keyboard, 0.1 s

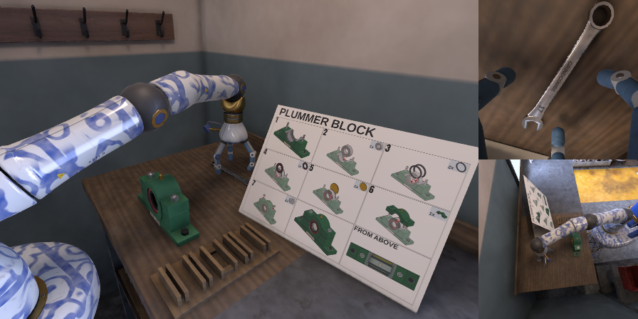R -16 403 803, 0 100 -1, 75 0 66, 100, tips 0 -62 147, 49 29 147, -48 28 147. Base. Camera 1292, 0 43 90, 100 -1 0

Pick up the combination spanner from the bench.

> x18 thumb 0 3 0 index -3 -3 0 middle 3 -2 0
